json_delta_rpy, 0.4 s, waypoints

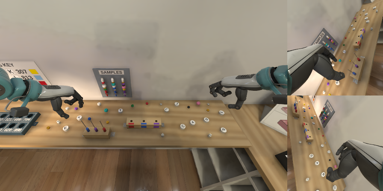R 427 -300 226, 0 0 -100, 82 58 0, 31, tips 16 12 114, 16 74 108, 6 43 74. L 410 274 196, -2 -4 -100, -83 55 0, 31, tips 15 -12 125, 15 -72 126, 6 -43 74. Base. Head 0 45. Camera 135 0 548, 71 0 -71, 0 -100 0

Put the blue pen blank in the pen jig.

{"right": {"position": {"x": 0.1, "y": 22.9, "z": -22.6}, "grip": 0.16, "thumb": {"thumb_x": 0.5, "thumb_y": 11.5, "thumb_z": -8.2}, "index": {"index_x": 1.3, "index_y": -8.2, "index_z": -0.5}, "middle": {"middle_x": 0.0, "middle_y": 0.0, "middle_z": -0.1}}, "left": {"position": {"x": -4.7, "y": 0.4, "z": -42.0}, "rotation": {"roll": -1.6, "pitch": 0.9, "yaw": 1.3}, "grip": 0.19, "thumb": {"thumb_x": -0.1, "thumb_y": -9.9, "thumb_z": -1.0}, "index": {"index_x": 0.5, "index_y": 8.0, "index_z": -1.0}, "middle": {"middle_x": 0.0, "middle_y": -0.1, "middle_z": 0.0}}, "base": {"forward": 0.3, "left": -0.1, "turn_left": 0.0}}
